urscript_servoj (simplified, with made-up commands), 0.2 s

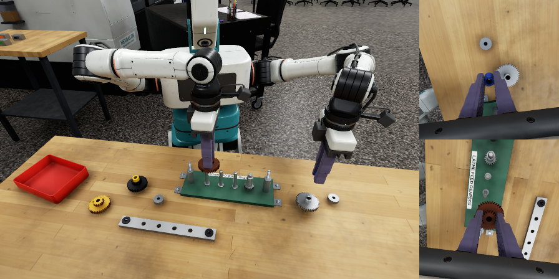R joints 123 15 -100 83 -58 93 -7, 445 -33 127, 1 1 -100, 96 -29 0, 25. L joints 117 40 -103 79 110 -99 -68, 516 252 97, 0 0 -100, 96 -29 0, 18. Torso joints 217. Base. Camera 923 -80 568, -79 8 -61, 12 99 -2
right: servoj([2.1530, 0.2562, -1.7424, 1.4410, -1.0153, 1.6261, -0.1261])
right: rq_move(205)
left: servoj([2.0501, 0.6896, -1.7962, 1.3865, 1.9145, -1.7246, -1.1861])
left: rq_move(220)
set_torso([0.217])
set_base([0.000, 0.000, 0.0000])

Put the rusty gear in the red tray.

right: servoj([2.1865, 0.4038, -1.7704, 1.5530, -1.0105, 1.6397, -0.1677])
right: rq_move(255)
left: servoj([2.0508, 0.6889, -1.7964, 1.3870, 1.9140, -1.7252, -1.1853])
left: rq_move(255)
set_base([0.000, 0.000, -0.0002])
